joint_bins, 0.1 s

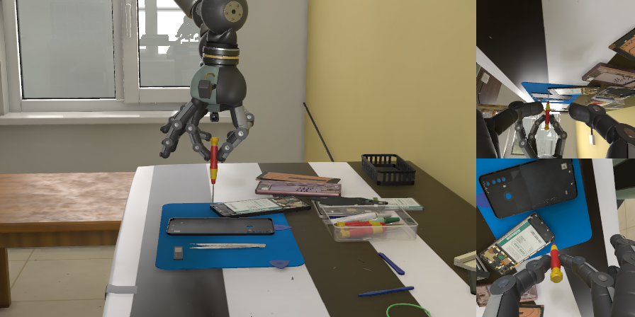R joints 98 -10 -122 104 -53 3 34, 333 87 801, -7 1 -100, -97 21 8, 5, tips 0 -13 144, 23 78 145, 0 10 146, -23 78 145. L joints 75 80 -119 112 -29 24 -63, 347 263 786, 0 -71 -70, 100 0 0, 29, tips 0 25 129, 23 -102 129, 0 -22 131, -23 -103 129. Torso joints 728. Base. Camera 307 -1061 1051, 6 97 -22, 100 -6 0

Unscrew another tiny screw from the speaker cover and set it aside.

125 126 130 125 123 129 83 0 128 128 128 128 128 128 128 128 128 128 128 128 128 127 127 127 129 128 128 59 128 128 128 128 128 128 128 128 128 128 128 128 129 128 128 128
